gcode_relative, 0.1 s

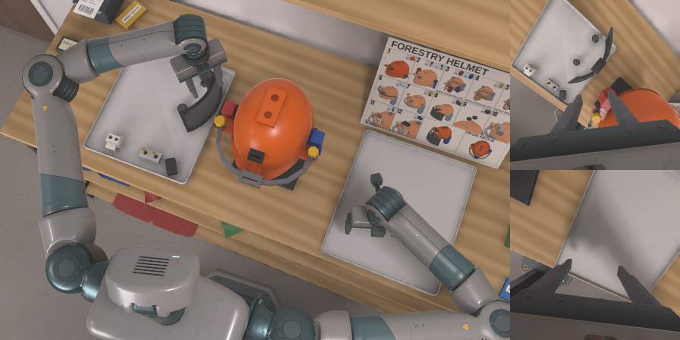R 425 -360 98, 0 0 -100, 25 -97 0, 111. L 627 162 268, 0 -1 -100, 71 -71 0, 62. Base. Camera 28 -255 1657, 28 15 -95, 32 -95 -6

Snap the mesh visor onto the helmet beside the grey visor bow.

T2 G91 G1 X13.1 Y6.5 Z-5.7 A0.0 B0.0 C8.2 S61.8
